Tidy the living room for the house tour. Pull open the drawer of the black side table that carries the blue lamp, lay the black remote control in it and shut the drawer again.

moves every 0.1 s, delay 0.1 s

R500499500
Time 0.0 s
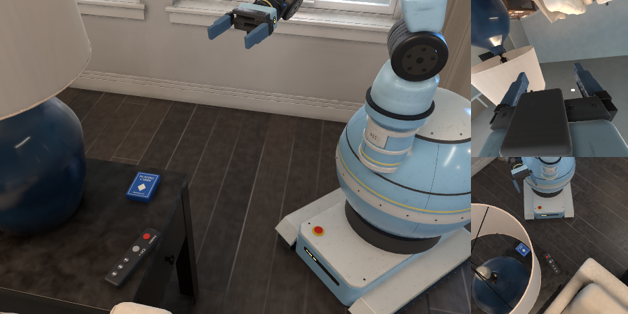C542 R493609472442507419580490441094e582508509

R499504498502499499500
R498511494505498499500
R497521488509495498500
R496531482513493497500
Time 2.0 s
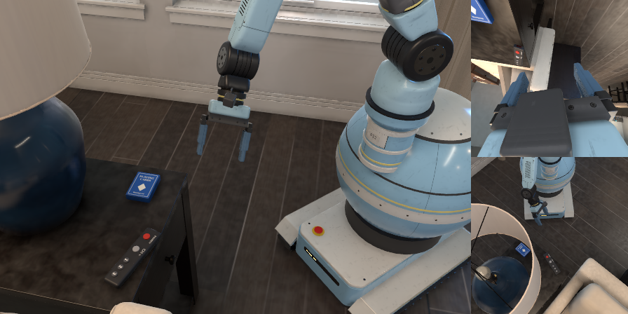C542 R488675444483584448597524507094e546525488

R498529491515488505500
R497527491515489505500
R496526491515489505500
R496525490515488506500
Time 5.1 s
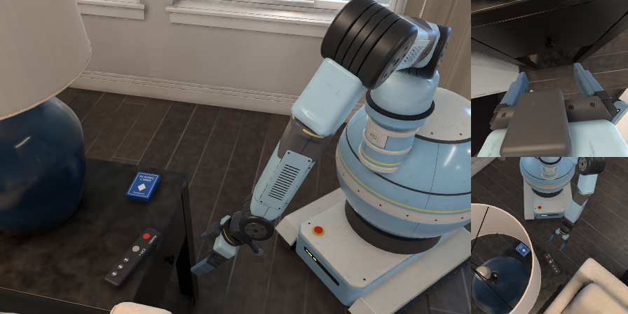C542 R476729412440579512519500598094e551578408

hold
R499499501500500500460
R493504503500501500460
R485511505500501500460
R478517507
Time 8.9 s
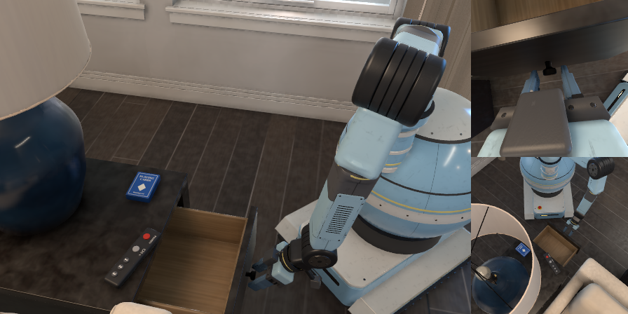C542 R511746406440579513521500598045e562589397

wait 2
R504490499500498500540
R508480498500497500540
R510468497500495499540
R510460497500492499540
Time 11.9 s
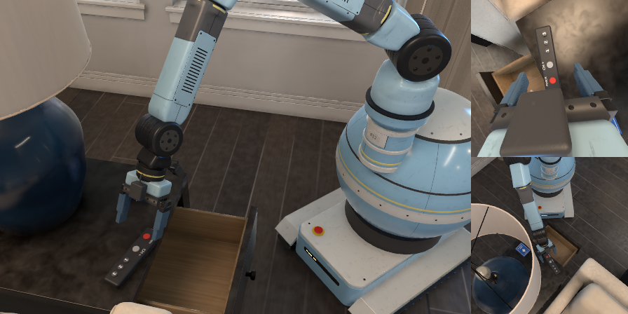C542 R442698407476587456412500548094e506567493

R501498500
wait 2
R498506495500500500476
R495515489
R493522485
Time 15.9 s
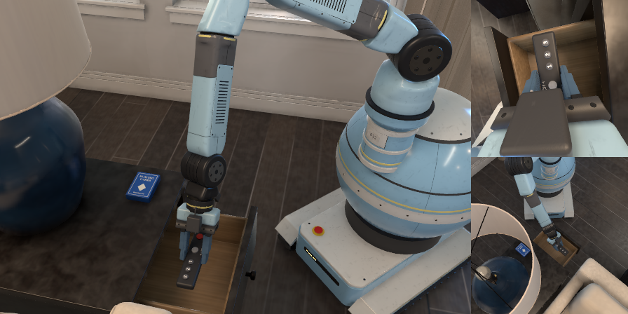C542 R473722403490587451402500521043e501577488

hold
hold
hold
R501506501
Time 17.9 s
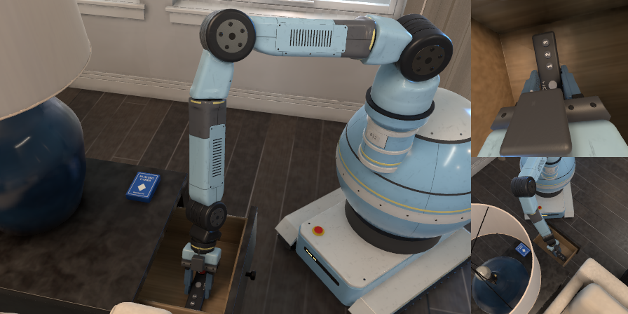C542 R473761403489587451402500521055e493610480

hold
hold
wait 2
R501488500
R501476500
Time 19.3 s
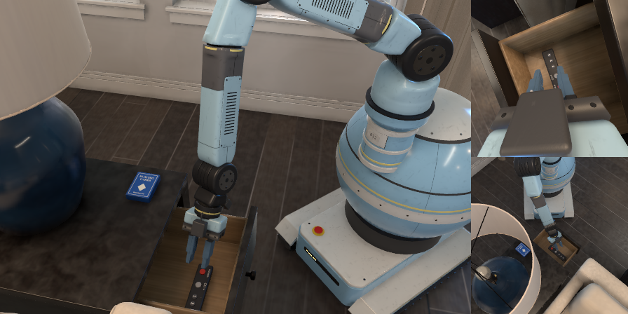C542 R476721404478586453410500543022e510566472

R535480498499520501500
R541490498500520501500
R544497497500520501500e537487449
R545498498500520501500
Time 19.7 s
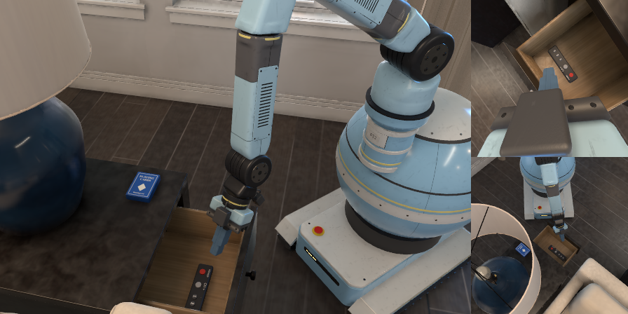C542 R489714403467585459423500564000e523557457

R546499499500520501500
R546500498499519501500
R539506499499519501500
R530515500500520501500
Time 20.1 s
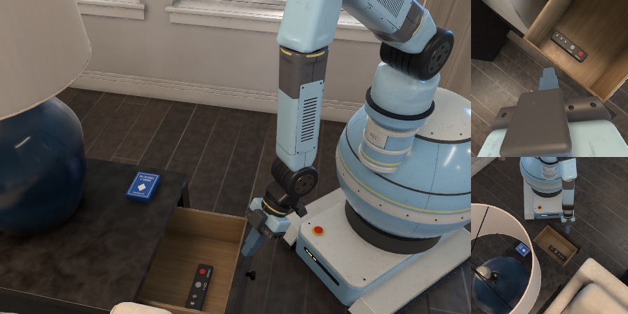C542 R508714403455584470444500583000e537554438

R518526501500520501500
R507535502500519501500
R497535503500517501500
R492528503500513501500
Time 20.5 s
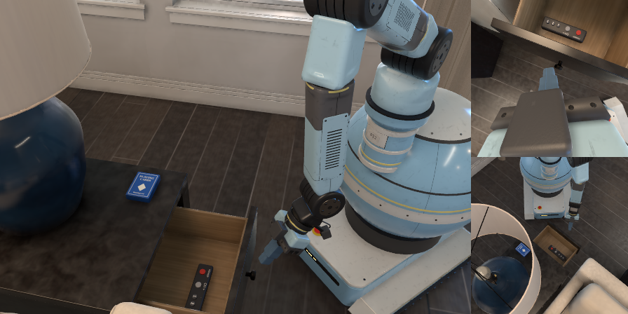C542 R516724403447583483470500595000e543564423

R488515504500508501500
R488504504
R492498502500501500500
R497498501
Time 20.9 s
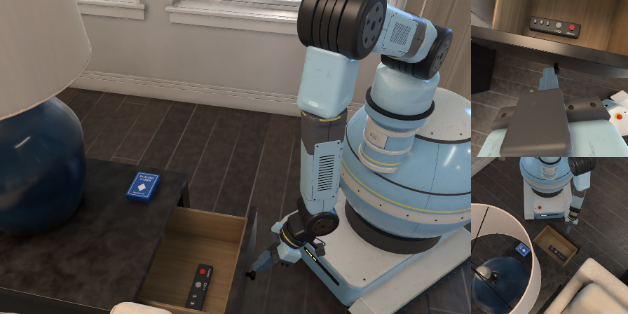C542 R511732405445583490483500598000e541572419

hold
hold
R493499502
R485499504
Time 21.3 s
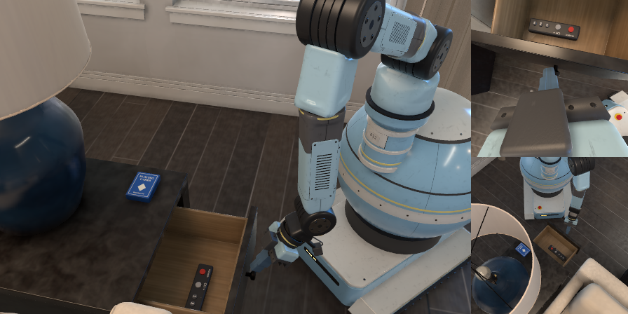C542 R510732405445583491483500599000e540572420

R478499506
R472498506
R462498509e481502518
R455498510e479503520
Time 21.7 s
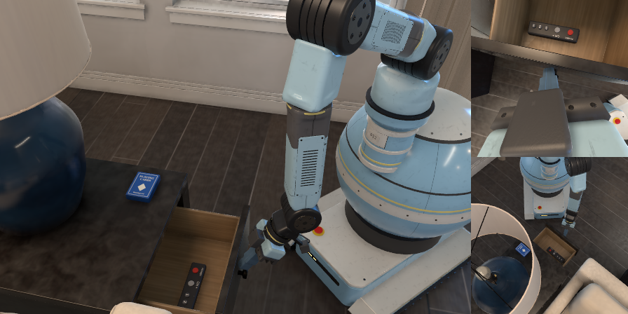C542 R501732407446583491483500598000e537572422

R451498511e480504519
R451498512e482504517
R451498512e483505516
R451498512e484506515
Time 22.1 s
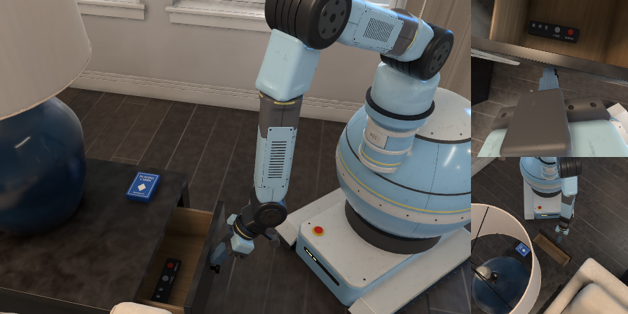C542 R480732411446584490482500598000e527574432

R452498512e485507514
R454498512e486507513
R460498510e488507511
R468498509e491506508
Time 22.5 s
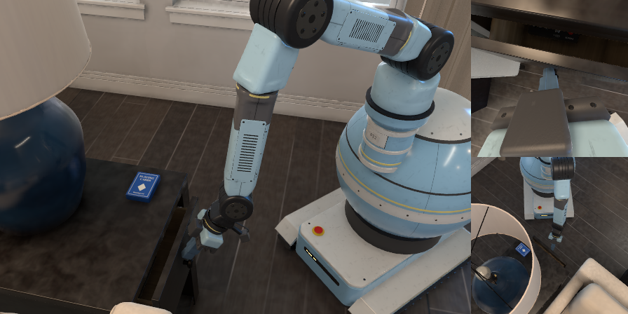C542 R464732414446583490482500598000e522576437

R478498507e495504504
R486498505
R489498504
R490497504
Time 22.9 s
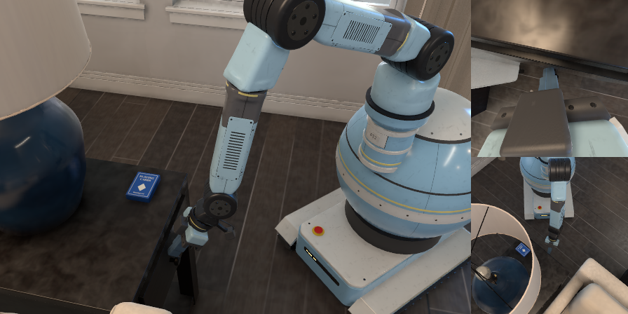C542 R457732416446583490482500598000e520577439

R490497504
R490497504
R491498504
R492497504
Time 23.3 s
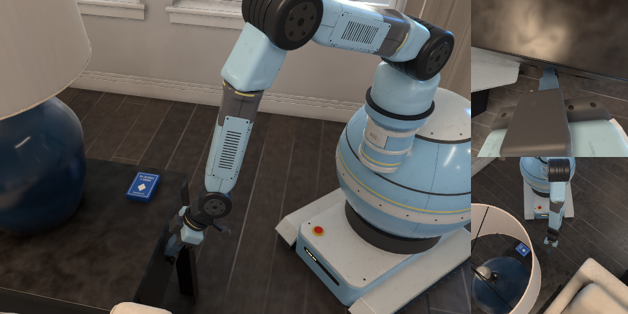C542 R454732416446583490482500598000e519578440

hold
hold
R501496502
R511494499500501501540
R524489496500503501540
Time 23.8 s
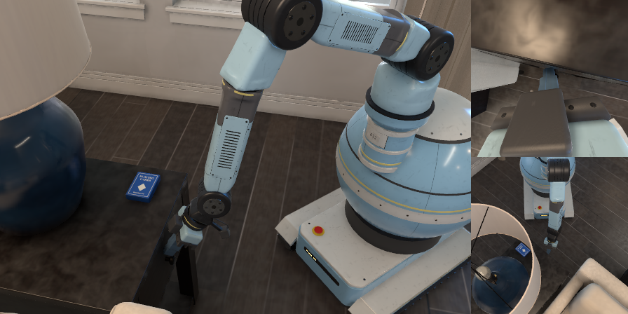C542 R455732417446583490483500598000e519577440

R534485493500505500540
R540481492500507499540
R541477493501510498540
R538478493501510498540
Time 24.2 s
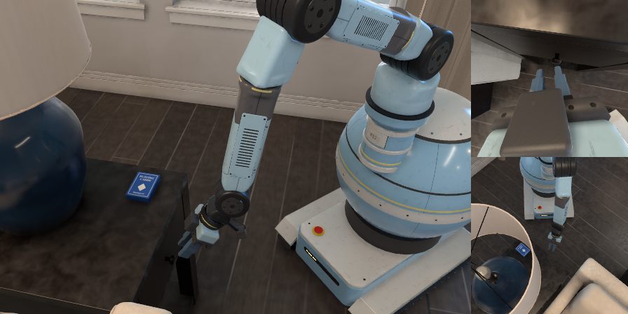C542 R467727414446584493489501599027e527571434

R532481494500508499540
R522487497500505499540
R515491497500503499540
R507495498
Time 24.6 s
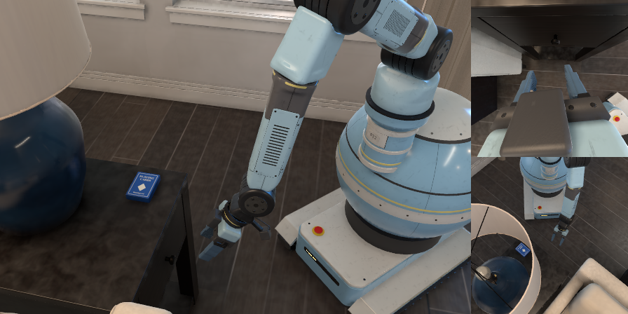C542 R480720412447585500500501600063e541563426

R503497499500501500500
hold
hold
R500499501
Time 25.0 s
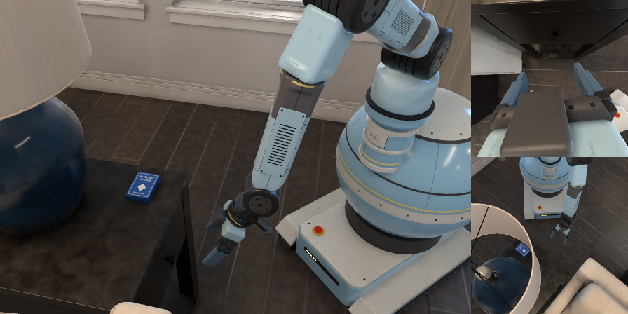C542 R482719412447585501502501600094e543562425

hold
hold
hold
hold
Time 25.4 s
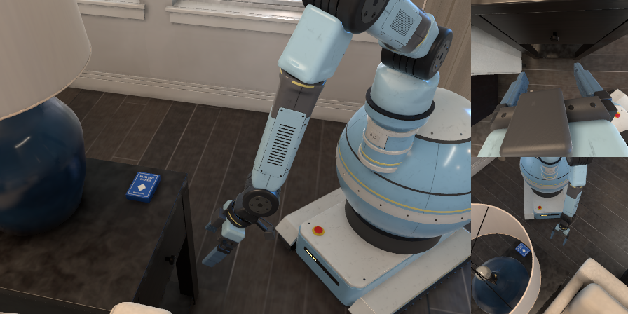C542 R482719412447585501502500600094e543562425

hold
hold
hold
hold
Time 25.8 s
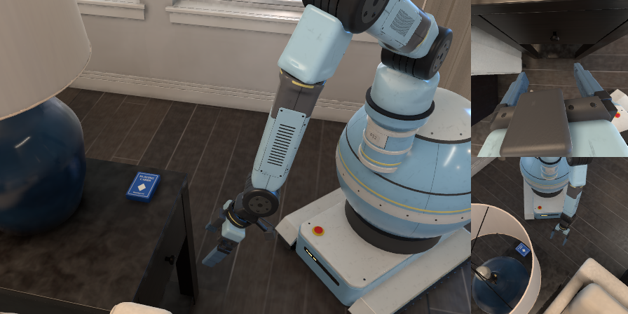C542 R482719412447585501502500600094e543562425

hold
hold
hold
hold
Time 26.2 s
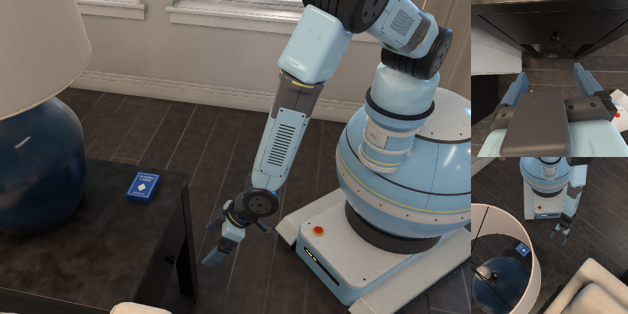C542 R482719412447585501502500600094e543562425

done
